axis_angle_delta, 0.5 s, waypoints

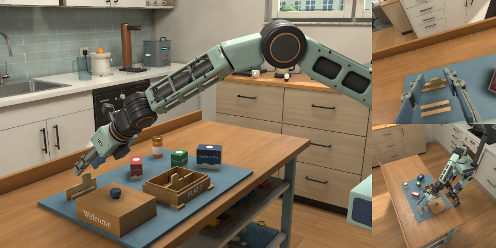R 713 445 96, 73 10 -67, 14 -99 0, 50. Base. Camera -183 973 497, 67 -69 -27, -72 -70 -1

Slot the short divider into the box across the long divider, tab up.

position: 0.1 0.1 -2.2; rotation: -0.06 -0.80 0.59 0.1
base: 0.0 0.0 0.0
